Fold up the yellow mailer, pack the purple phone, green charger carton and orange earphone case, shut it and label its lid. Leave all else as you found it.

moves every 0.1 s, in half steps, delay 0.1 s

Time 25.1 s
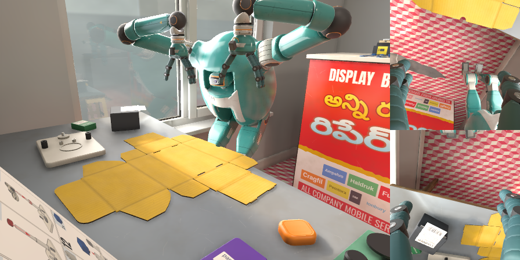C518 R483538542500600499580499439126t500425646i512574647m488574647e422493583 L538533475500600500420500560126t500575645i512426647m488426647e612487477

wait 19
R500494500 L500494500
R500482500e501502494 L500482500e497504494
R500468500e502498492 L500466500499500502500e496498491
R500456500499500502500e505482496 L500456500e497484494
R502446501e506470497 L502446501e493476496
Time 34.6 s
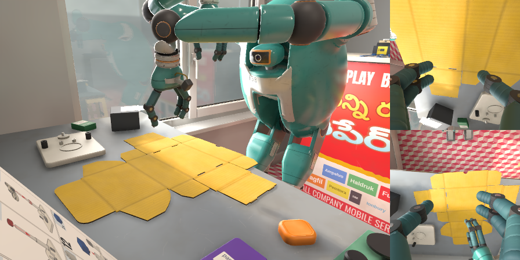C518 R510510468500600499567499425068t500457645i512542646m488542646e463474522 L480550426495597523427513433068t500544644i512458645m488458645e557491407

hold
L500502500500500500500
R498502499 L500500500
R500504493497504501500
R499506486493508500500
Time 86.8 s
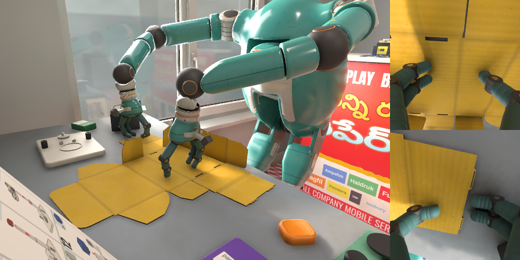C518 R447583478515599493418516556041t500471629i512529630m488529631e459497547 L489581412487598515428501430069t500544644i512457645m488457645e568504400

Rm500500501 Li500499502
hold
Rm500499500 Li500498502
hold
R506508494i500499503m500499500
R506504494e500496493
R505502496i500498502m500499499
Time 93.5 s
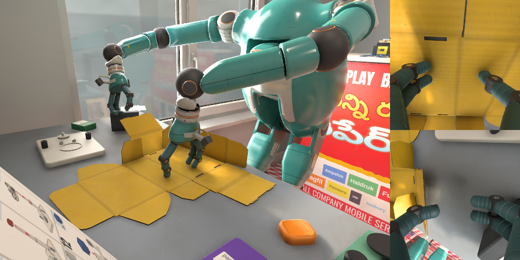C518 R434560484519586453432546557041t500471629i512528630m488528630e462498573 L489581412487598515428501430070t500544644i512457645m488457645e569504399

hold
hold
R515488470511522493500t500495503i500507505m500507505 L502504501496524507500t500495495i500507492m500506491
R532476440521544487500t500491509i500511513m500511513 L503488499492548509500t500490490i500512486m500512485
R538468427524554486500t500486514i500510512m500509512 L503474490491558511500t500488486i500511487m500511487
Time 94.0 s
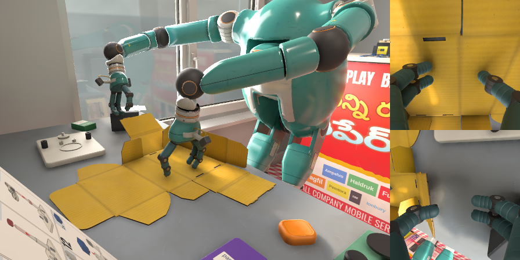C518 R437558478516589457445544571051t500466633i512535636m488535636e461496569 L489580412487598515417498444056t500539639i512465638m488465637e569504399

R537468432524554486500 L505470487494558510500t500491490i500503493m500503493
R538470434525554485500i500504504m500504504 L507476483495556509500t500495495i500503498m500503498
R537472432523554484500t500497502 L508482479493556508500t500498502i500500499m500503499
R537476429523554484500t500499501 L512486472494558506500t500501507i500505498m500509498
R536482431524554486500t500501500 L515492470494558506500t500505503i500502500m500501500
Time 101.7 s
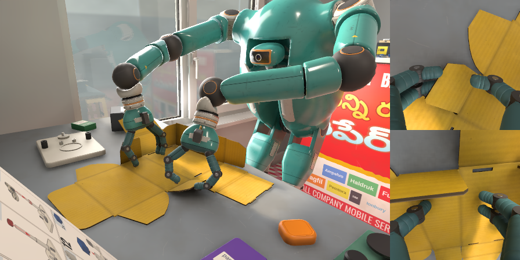C518 R464578428521597492571490569070t500456644i512543645m488543645e478506501 L494580387473591469406481527038t500529629i512477629m488472631e582513394

R507522504 L488488516547532495500i500500501
L484488523537544496500i500499501
L484486528527552497500i500498501m500501500
L479486532515552495500i500498500
L473488538505548491500i500497500
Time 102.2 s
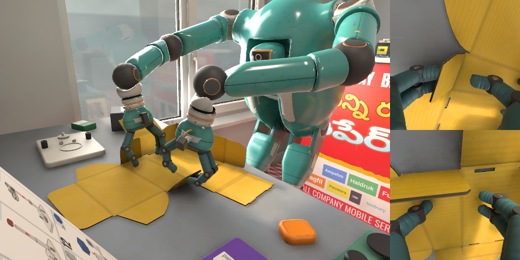C518 R464579428520598491572491569068t500458644i512543645m488543645e478506501 L491576393475596513419472552038t500529629i512475630m488472631e577511396

L469494542495534488500
Rt500497502 L465504540487520486500i500498500
L462516538486510485500
L465528533486502485500
L471540527486500487500
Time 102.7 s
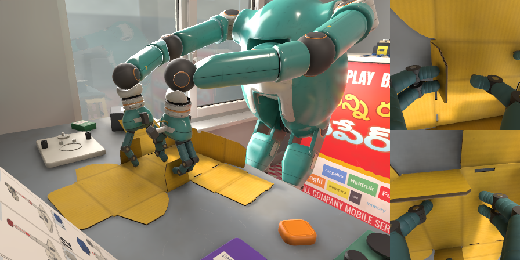C518 R464579428520598491572491569068t500458644i512543645m488543645e478506501 L482577404490599510431486571040t500529629i512472630m488472631e559507410

Rt500496501 L477542519489500491500
L487528511494498494500m500502499
L495510501497498498500
Rt500496501 Lm500501500
R509522505 L499504497m500499500
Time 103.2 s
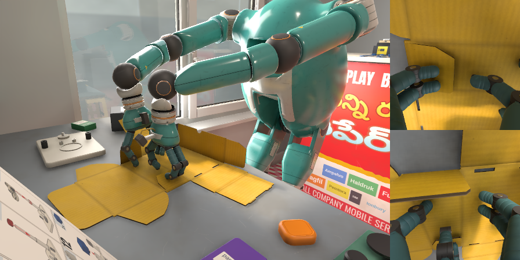C518 R464579428520598491572491569068t500458644i512543645m488543645e477506501 L478583408496600503429495571039t500529629i512472630m488473630e552508420

Rt500495501 Li500500501m500499501
hold
Lm500499501
hold
Li500501500
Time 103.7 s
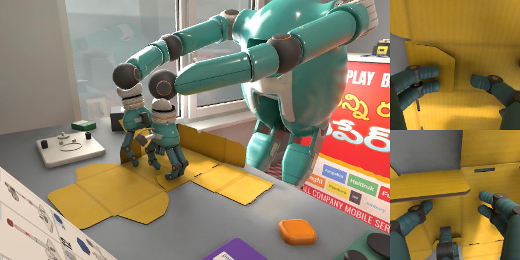C518 R464579428520598491572491569068t500457644i512543645m488543645e477506501 L479583408496600503429495571040t500529629i512472631m488472631e552508420

hold
Rt500495501 L498504496
hold
Rt500494501 L497504498m500499500
Rt500494502 L497504498
Li500499500
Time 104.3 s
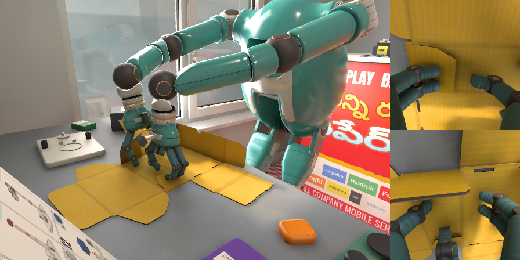C518 R464579428520598491572491569069t500457644i512543645m488543645e477506501 L478583408496600503429495571040t500529629i512473631m488472630e551508420

hold
L502496492503500502500t500495500i500505500m500505500
Rt500494501 L512484484506500506500i500505500m500505500
L521476475509500508500i500505500m500505500
L528476472511500509500t500497500i500505500m500505500
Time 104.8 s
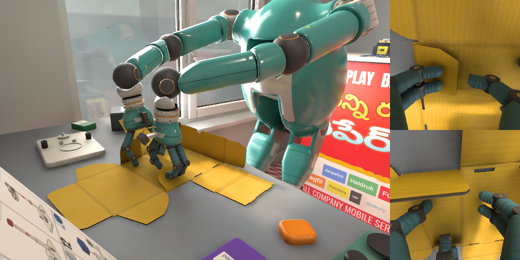C518 R464578428520598491572491569068t500457644i512543645m488543645e477506501 L481580405492599507430490570031t500525629i512477630m488476630e557508412

L529482473503500506500i500505500m500505500
L529486473490500501500t500498500i500505500m500505500
Rt500493501 L530492476481500496500t500497500i500505500m500505500
L530498476477500496500t500496500i500505500m500505500
L524502479480500495500t500496500i500505500m500505500
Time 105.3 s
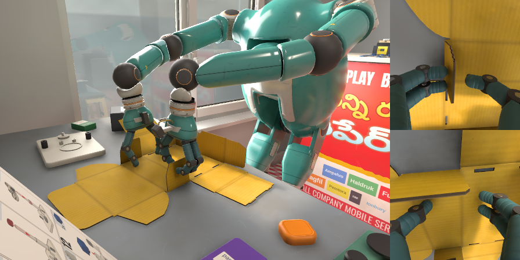C518 R464578428520598491572491569069t500457644i512543645m488543645e477506501 L490576398491600497430496571020t500521630i512484630m488484630e568506400

L510504490t500496500i500505500m500505500
R509512505505484496500 L500502496t500496500i500505500m500505500
R509494505503460502500 Lt500496500i500505500m500505500
R515482502502444508500t500495500 Lt500496500i500505500m500505500
R523474504501440510500t500500499 Lt500495499i500505500m500505500
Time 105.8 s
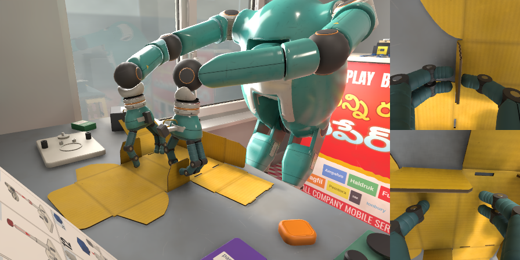C518 R466577429517598496553494585075t500451645i512543645m488543645e477505501 L491576396493599492430500571007t500515630i512491630m488491630e569506399

R531482511498440511500t500504499 Lt500495499i500505500m500505500
R538496515497442512500 Lt500495500i500503500
R542502515497442512500t500503500 Lt500500499i500501500m500500499
R547502515497440512500t500502500 Lt500496496i500504497m500503497
R547502515497442512500 Lt500491493i500508494m500507495
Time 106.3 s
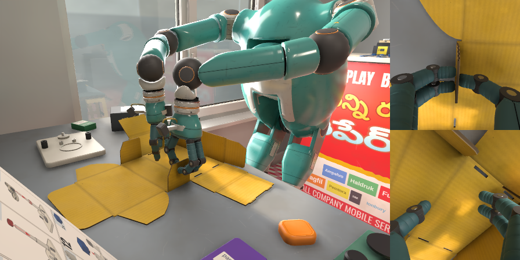C518 R476574432504600500500500600071t500455644i512543645m488543645e473501505 L491576397492599493430500571000t500512629i512495631m488494630e569506400

R545504514497442512500 Lt500488492i500510493m500510494
R545504514497442512500 Lm500509495
R545502514497442512500 Lt500488493i500510494
R542504515497444512500 Lm500509495
R540508514497444512500 Li500511494
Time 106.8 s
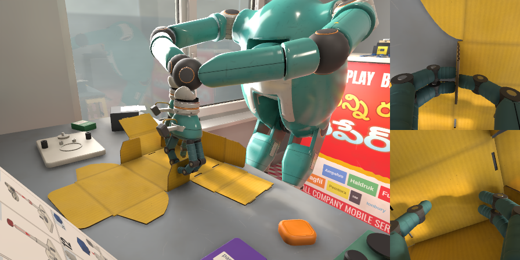C518 R488575436491600496447499585070t500456644i512543645m488543645e471499508 L491576397493599493430500571000t500510628i512495630m488495629e569506400

R532518512497454510500 Lm500510495
R521536508500478504500
R510542503500494500500
R503534502
R500532504
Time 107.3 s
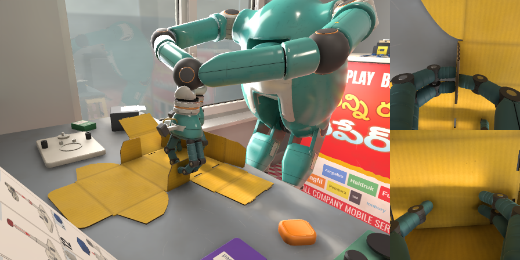C518 R493579437488599490430499571068t500458643i512543645m488543645e471501508 L491576397492599492430500571000t500510629i512495630m488495630e569506400

Rt500497501
Rt500496502
Rt500495502
hold
R499528506t500494502
R499526506t500493502m500498502
hold
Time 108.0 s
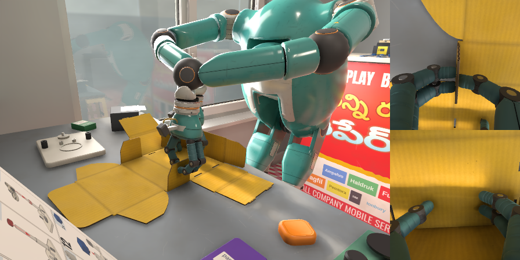C518 R493579437489599490430499571068t500458644i512543645m488543645e471502508 L491576397492599492430500571000t500510629i512495630m488495630e569506400

R499526506t500492502m500498502
hold
R500526504
Rt500492501
L500502504499500502500
Rt500491501m500500501 L498500511495498504500
L503498518493498508500
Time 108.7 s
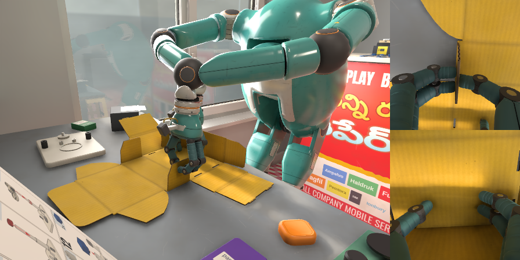C518 R493579437489599490430499571068t500457644i512543645m488542646e471501509 L491576397491599490429500570000t500510629i512495630m488495630e570506399

L512496523491500511500
Rm500501501 L518500524488500512500
Rt500490501 L522504526488498512500
L520508533492494514500
L518512536497488517500
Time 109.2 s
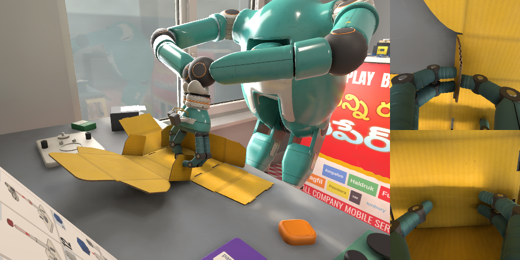C518 R493579437489599490430499571068t500457644i512543645m488542646e471501509 L495574402480596479427499568000t500510629i512495630m488495631e577506394

L517518535499482518500m500511492
Rm500502500 L515524534500476521500
Rt500489500 L513528533501476522500
L510530531502476520500i500510495m500513490
L506526522503480515500
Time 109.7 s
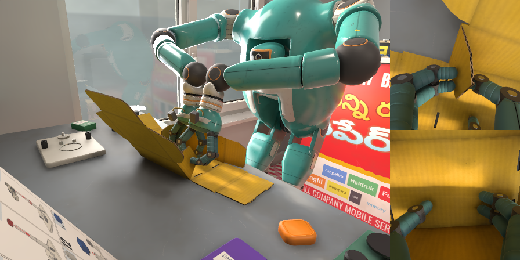C518 R493579437489599490430499571068t500457644i512543645m488542645e471502509 L498577409467590471416485552001t500512630i512495628m488494631e583513393

Rt500490501m500503501 L502520513504490509500
Li500509498m500512492
hold
Rm500504501
R495502509503498499500t500502495i500492489m500493489 L500514504502498501500
R483462518499492495500t500509490i500489486m500490486 L502518508503492506500
